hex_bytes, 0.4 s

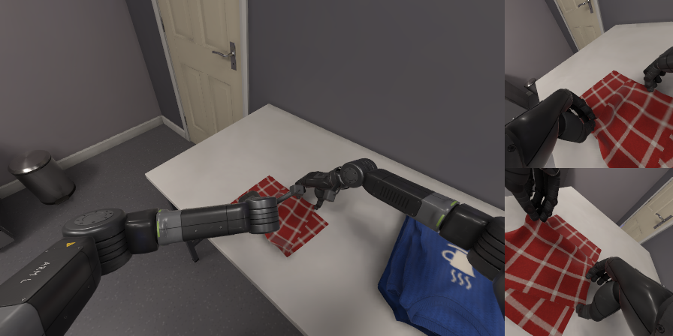R 187 629 477, -3 100 -2, -71 0 70, 53, tips 15 13 125, 21 80 126, 4 82 126, -12 82 122, -27 83 110. L 24 596 397, 21 97 12, 48 0 -88, 0, tips 16 -44 122, 21 -57 125, 5 -56 124, -12 -54 122, -28 -55 109. Base. Head -3 45. Camera 1486, 0 71 71, 100 0 0

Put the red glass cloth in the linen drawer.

7BB7788138047C07499238018307FD7FF79A7FD8017AB7FD7F47AF8018017AF803800800800800800800FFF800800800800800800800800800800800800800800800800800800800800
